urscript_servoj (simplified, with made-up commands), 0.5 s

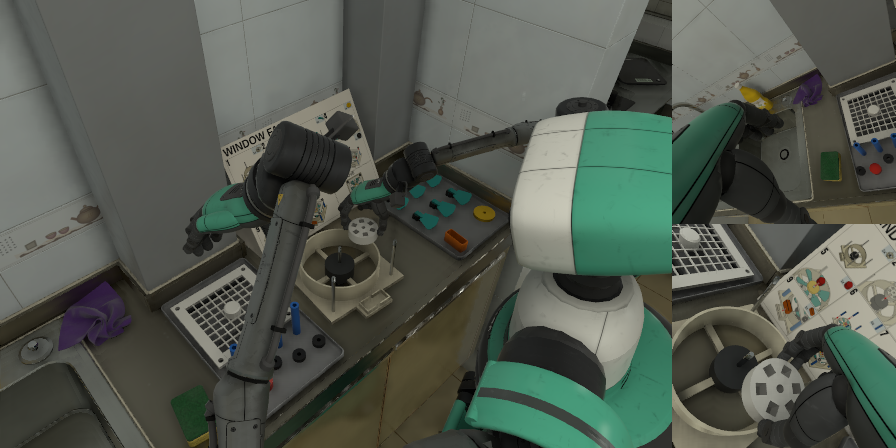R joints 88 81 -92 125 59 -53 45, 467 -262 915, -1 2 -100, 99 17 -1, 62, tips 15 10 124, 24 87 125, 6 86 125, -10 42 56, -22 42 51. L joints 107 49 -50 114 81 -114 57, 424 172 1247, 0 0 -100, -100 0 0, 96, tips 15 12 123, 21 -106 124, 4 -106 125, -13 -107 122, -28 -104 102. Torso joints 252. Base. Camera 110 507 1719, 36 -64 -69, -87 -49 1
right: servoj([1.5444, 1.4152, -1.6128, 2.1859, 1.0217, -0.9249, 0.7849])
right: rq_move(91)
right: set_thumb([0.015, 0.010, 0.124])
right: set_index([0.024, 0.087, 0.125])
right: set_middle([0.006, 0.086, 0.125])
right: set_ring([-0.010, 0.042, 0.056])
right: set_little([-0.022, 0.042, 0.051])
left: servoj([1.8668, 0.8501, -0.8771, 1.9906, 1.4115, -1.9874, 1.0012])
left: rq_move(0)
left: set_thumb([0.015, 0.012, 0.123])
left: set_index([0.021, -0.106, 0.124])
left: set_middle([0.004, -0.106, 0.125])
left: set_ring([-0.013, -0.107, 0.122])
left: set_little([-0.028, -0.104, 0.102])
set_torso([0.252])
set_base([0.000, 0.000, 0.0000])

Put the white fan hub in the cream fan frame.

right: servoj([1.5427, 1.2141, -1.6456, 2.0795, 0.9366, -0.9505, 0.9144])
right: rq_move(130)
right: set_thumb([0.016, 0.024, 0.123])
right: set_index([0.023, 0.079, 0.125])
right: set_middle([0.006, 0.079, 0.124])
right: set_ring([-0.010, 0.042, 0.057])
right: set_little([-0.021, 0.042, 0.051])
left: servoj([1.8615, 0.8528, -0.8782, 1.9955, 1.4109, -1.9838, 1.0037])
set_torso([0.253])
set_base([0.000, 0.000, 0.0002])
